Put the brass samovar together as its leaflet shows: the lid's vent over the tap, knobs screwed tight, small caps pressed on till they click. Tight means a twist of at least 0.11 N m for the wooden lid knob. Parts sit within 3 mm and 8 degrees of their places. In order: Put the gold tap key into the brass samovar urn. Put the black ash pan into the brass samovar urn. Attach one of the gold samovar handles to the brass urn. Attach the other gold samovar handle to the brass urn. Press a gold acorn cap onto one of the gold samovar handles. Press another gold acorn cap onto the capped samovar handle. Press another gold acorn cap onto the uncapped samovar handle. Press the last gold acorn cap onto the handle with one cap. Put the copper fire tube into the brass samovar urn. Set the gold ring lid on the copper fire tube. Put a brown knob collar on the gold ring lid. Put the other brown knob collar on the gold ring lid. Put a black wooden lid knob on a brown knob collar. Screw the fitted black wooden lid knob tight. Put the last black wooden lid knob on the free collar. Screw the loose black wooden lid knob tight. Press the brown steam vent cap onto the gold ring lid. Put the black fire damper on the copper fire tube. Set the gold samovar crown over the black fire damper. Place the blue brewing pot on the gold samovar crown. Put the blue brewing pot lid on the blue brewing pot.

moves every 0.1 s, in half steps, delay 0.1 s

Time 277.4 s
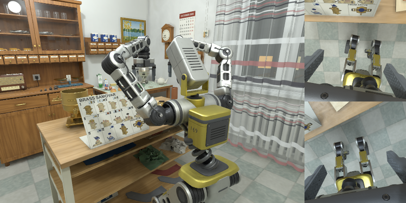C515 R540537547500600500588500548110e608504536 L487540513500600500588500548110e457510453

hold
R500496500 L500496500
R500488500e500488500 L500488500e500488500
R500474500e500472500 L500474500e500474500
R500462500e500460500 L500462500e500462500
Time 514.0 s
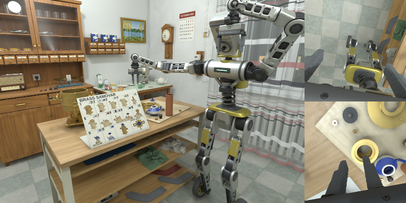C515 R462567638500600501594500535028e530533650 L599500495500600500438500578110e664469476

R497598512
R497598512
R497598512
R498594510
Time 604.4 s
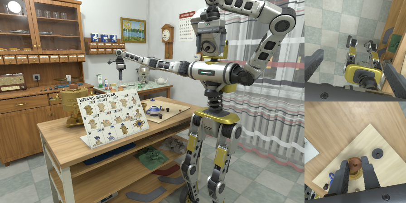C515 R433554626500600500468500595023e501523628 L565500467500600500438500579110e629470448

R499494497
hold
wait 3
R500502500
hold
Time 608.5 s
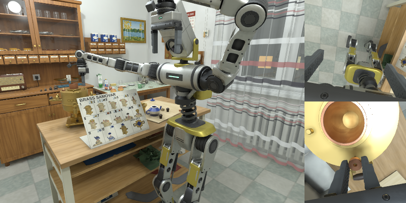C515 R373557577500600500466500594023e443521579 L511500425500600500438500579110e576470405

hold
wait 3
R502498501
hold
hold
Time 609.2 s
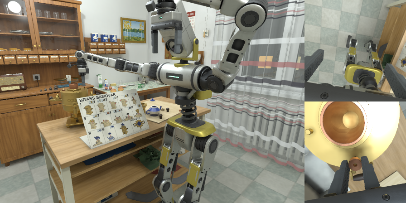C515 R374557577500600500466500594023e443521580 L511500425500600500438500579110e576470405

hold
R499502502
R500504500
R500508500
R500508500
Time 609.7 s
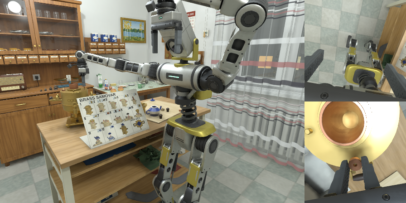C515 R374558577500600500466500594023e443522580 L511500425500600500438500579110e576470405

R502508501
R500508500
R500506500
hold
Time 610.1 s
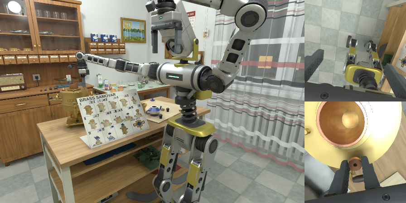C515 R374560578500600500466500594023e444522580 L511500425500600500438500579110e576470405

hold
hold
R500506500
R500514500
R500518500
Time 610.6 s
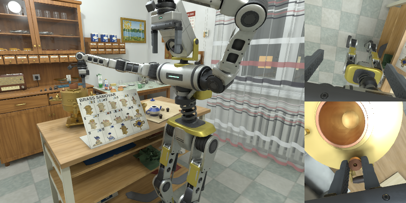C515 R374561578500600500466500594023e444522581 L511500425500600500438500579110e576470405

R500516500
R500510500
hold
hold
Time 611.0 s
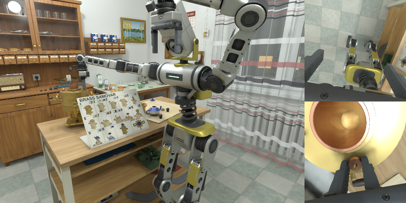C515 R374563578500600500466500594023e444524581 L511500425500600500438500579110e576470405

hold
R500500500500500500513
hold
hold
hold
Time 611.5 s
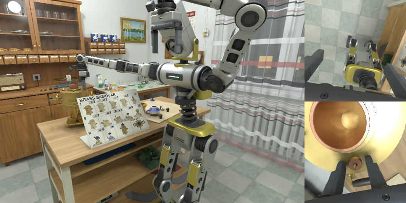C515 R374563578500600500466500594036e444524581 L511500425500600500438500579110e576470405

R500490500
R500474500
R503454493500498500500
R511436481500496500500
R522438459500478500504
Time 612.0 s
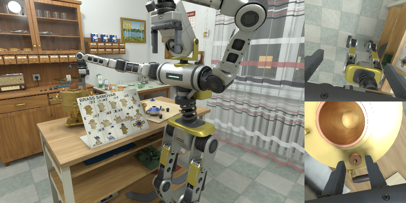C515 R374558577500600500466500594036e444522580 L511500425500600500438500579110e576470405

R532458436500446500500
R542482418500426500500
R549500408500422500500
R551508402501422498500
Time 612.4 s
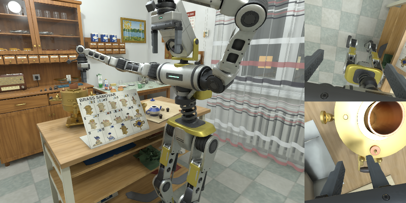C515 R380549565499600500437500578040e445521582 L511500425500600500438500579110e576470405

R552508400499424497500e502496501
R553508399499424497500
R552508400498424499500
R550510400498424499500
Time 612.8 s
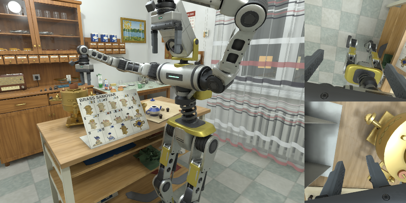C515 R391550544500600500406500533040e446522583 L511500425500600500438500579110e576470405

R550510400498424499500
R548510405500428500500
R544508414500434500500
R537506431498448499500
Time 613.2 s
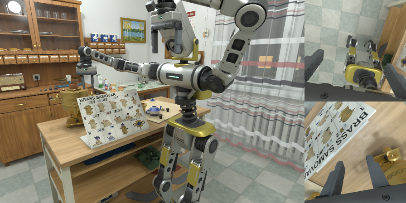C515 R401552523499600500402500478040e442521578 L511500425500600500438500579110e576470406

R526504450498462499500
R515502471501478498500
R505500489500490500500
R501500498
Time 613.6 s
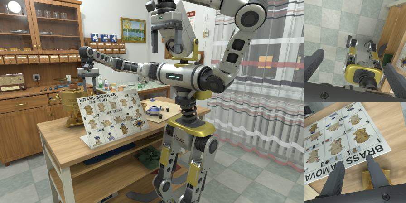C515 R407553512500600500413500450040e439520573 L511500425500600500438500579110e576470405

hold
hold
B498500500
B493500500
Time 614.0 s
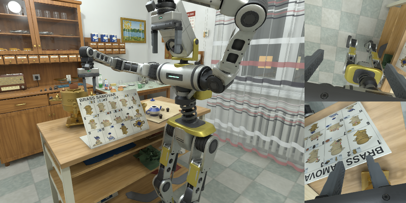C515 R407553512500600500414500449040e439520573 L511500425500600500438500579110e576470406

B484500500
B476500500
B468500500
B460500500
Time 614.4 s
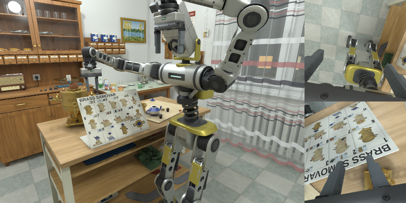C515 R412553515500600500414500449040e444520576 L516500428500600500438500579110e581470409

B453500500
B447500500
B442500499
B438500499
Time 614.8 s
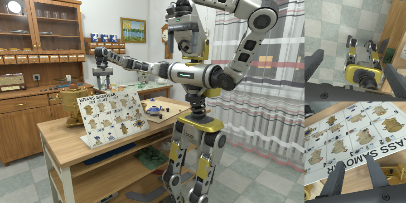C515 R427553527500600500414500449040e459520588 L531500440500600500438500579110e596470421

B434500500
B431500500
B428500500
B427500500
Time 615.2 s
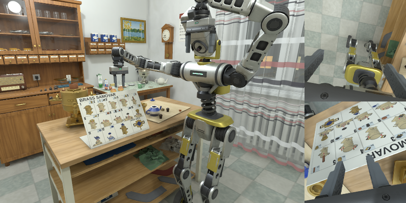C515 R448553545500600500414500449040e481520606 L553500458500600500438500579110e617470438

B428500500
B429500499
B431500499
B433500500
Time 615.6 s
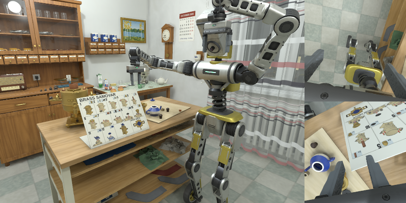C515 R476553566500600500414500450040e511520630 L580500479500600500438500579110e647470462

B437500500
B442500500
B448500500
B454500500
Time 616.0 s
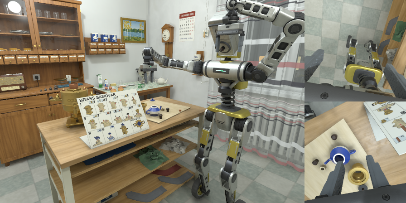C515 R494553581500600500414499450040e526520642 L598499494500600500438500579110e663470474

B461500500
B468500500
B475500500
B484500500
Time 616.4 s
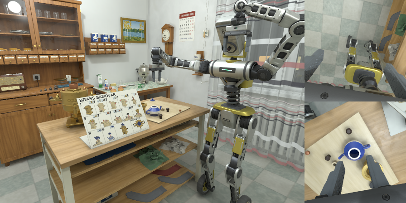C515 R508553592499600500414499450040e540520653 L612499505500600500438500579110e676470485

B492500500
hold
hold
hold
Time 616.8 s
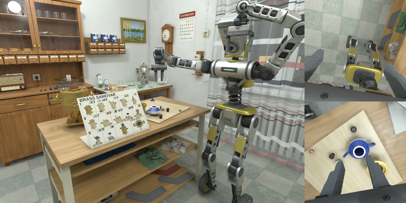C515 R511553595500600500414500450040e543520655 L615500507500600500438500579110e680470488

hold
R501514498
R502532496
R502552494
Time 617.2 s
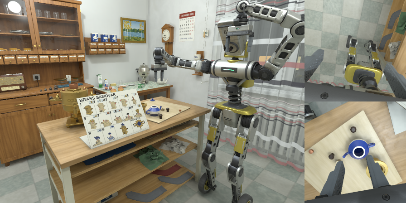C515 R511554594500600500414500450040e543520655 L615500507500600500438500579110e680470488

R505568493
R506584492
R506592492
R507596490
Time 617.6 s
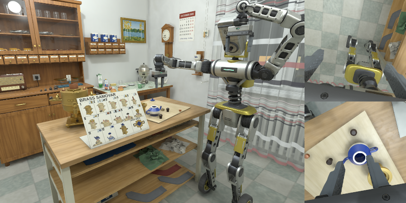C515 R512568593500600500414500450040e544524657 L615500507500600500438500579110e680470488

R507598490
R506598487e494518493
R507596490e494516489
R506584492
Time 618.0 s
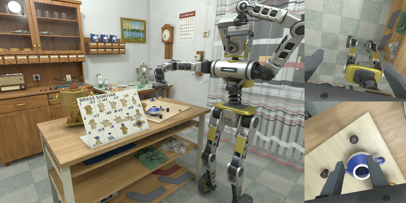C515 R513589591500600500414500450040e543529656 L615500507500600500438500579110e680469488

R505572493
R502552496
R501536498
R500518500500500500500
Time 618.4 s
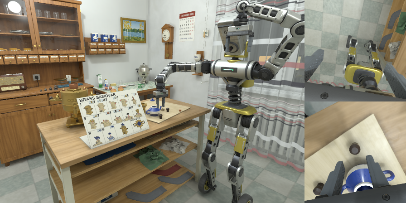C515 R514604589500600500414500450040e542533654 L615500507500600500438500579110e680469488

R500506500
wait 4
R499500497
hold
hold
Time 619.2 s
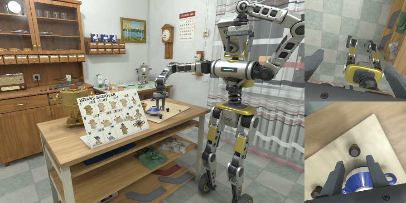C515 R514607589500600500414500450040e542533653 L615500507500600500438500579110e680469488

hold
R500512500
R502524501
R502538501
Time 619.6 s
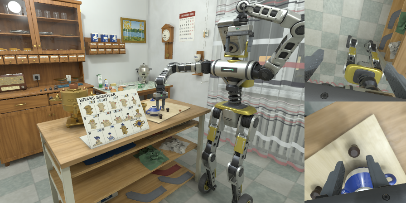C515 R514607589500600500414500450040e542534653 L615500507500600500438500579110e680469488

R502546501
R501550503
R499546502
R500536500
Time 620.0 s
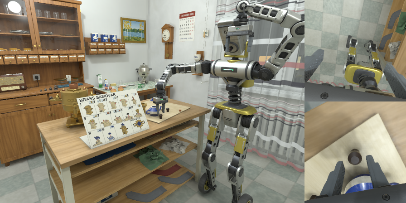C515 R515617589500600500414500450040e541537651 L615500507500600500438500579110e680469488

R500526500
R500514500
R500506500
hold
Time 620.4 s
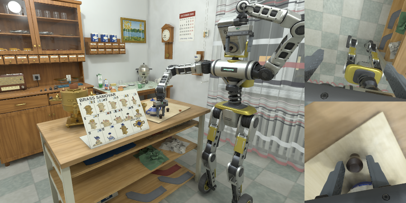C515 R514622589500600500414500450040e541539650 L615500507500600500438500579110e680469488

hold
R500500500500500500460
hold
hold
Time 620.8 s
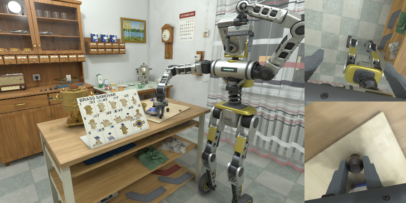C515 R514623589500600500414500450027e541539650 L615500507500600500438500579110e680469488

hold
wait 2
R500482500
R500462500e502482510
R499438506e505474518
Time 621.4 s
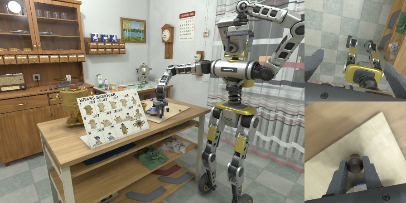C515 R514620589500600500414500449027e541538650 L615500507500600500438500579110e680469488

R495422517e511474529
R487418540500496500500e521474546
R478424565500492500500e529476554
R474432580501490498500
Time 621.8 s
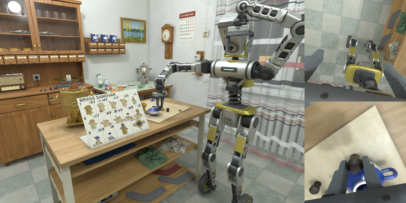C515 R513604595499600500415499448027e543533656 L615500507500600500438500579110e680469488

R470436585501490498500
R460438583500492500500
R450438576500492500500
R443438571502490501500
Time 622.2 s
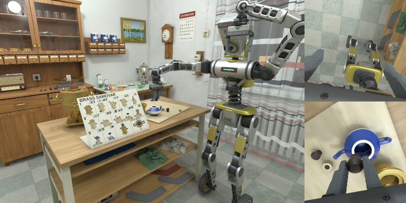C515 R505591613500600499418500442027e551530667 L615500507500600500438500579110e680469488

R440438568502490501500
R443438571500490500500
R450438576500490500500
R457438579502492501500
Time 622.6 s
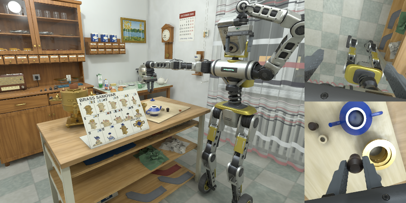C515 R493577628501600499423500436027e552528669 L615500507500600500438500579110e680469488

R463438584502492501500
R471440588502490501500
R478442591502490501500
R485444594502492501500
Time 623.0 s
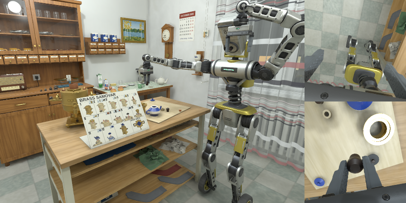C515 R486564646500600500427500432027e552527669 L615500507500600500438500579110e680470488

R492446595500492500500
R499448598500492500500
R502448597502492501500
R503452589502492501500
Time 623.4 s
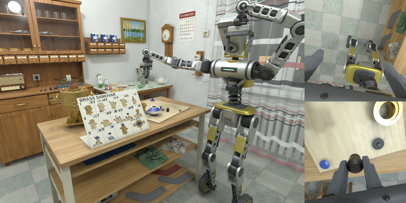C515 R485553667500600499431499428027e552524669 L615500507500600500438500579110e680470488

R502460577502494501500
R497470557504496502500
R494478539504496502500
R494486519
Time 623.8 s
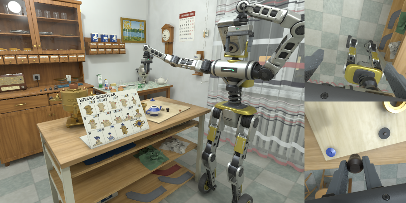C515 R486545681500600499434499425027e550520665 L615500507500600500438500579110e680470488

R498494506
hold
hold
B501500500
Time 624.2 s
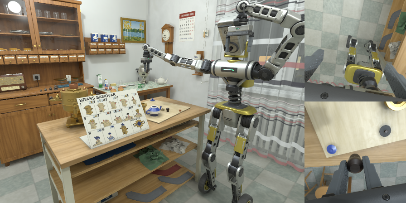C515 R485544683500600500435500424027e549517663 L615500507500600500438500579110e680470488

B504500500
B509500500
B515500500
B522500500
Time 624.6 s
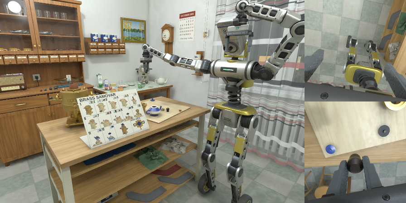C515 R483544681499600500435500424027e547517662 L613499506500600500438500579110e678469487

B528500500
B534500500
B540500500
B545500500
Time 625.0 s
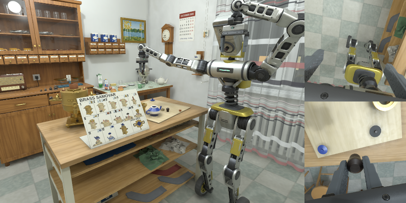C515 R473544673499600500435500424027e539517655 L604499498500600500438500579110e670469480

B550500500
B555500500
B559500500
B562500500
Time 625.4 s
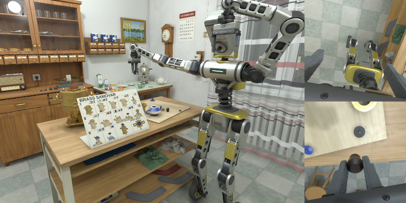C515 R456544660499600500435500424027e522517642 L586499484500600500438500579110e653469467

B566500500
B569500500
B571500500
B573500500
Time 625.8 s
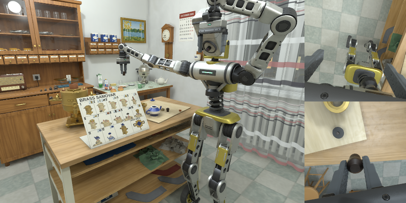C515 R434544642500600500435500424027e500517625 L564500467500600500438500579110e631469449

B575500500
B575500500
B575500500
B575500499
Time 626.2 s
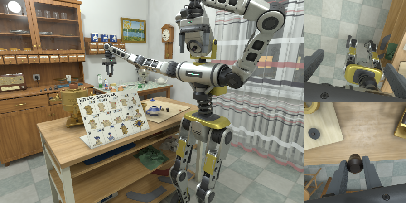C515 R409544622500600500435500424027e476517605 L539500447500600500438500579110e607469430

B574500499
B572500500
B570500500
B567500500
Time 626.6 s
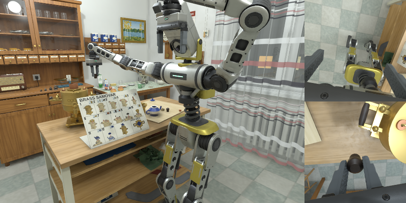C515 R384544603500600500435500424027e451517586 L514500428500600500438500579110e582469410

B564500500
B560500500
B557500500
B552500500
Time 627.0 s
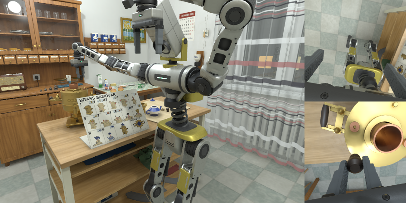C515 R363544587500600500435500424027e429517569 L493500411500600500438500579110e560469393

B547500500
B542500500
B537500500
B531500500
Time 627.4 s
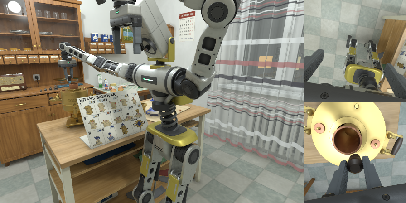C515 R348544574500600500435500424027e413517556 L478500399500600500438500579110e544469381

B524500500
B518500500
B512500500
hold
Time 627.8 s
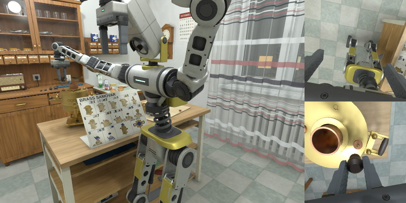C515 R340544568500600500435500424027e404517549 L470500393500600500438500579110e534469373

hold
hold
hold
hold
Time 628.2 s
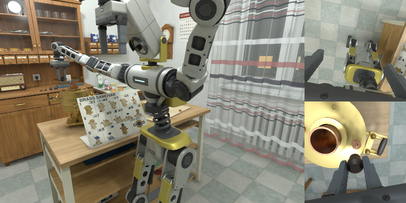C515 R340544568500600500435500424027e403517549 L470499393500600500438500579110e534469373

R500512496
R501524494
R501534492
R502538490
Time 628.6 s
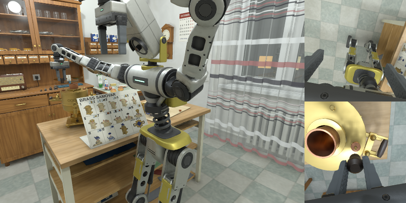C515 R340547567500600501435500424027e404520550 L470500393500600500438500579110e534469373

R503536493
R502528496498500499500
R501514498
hold
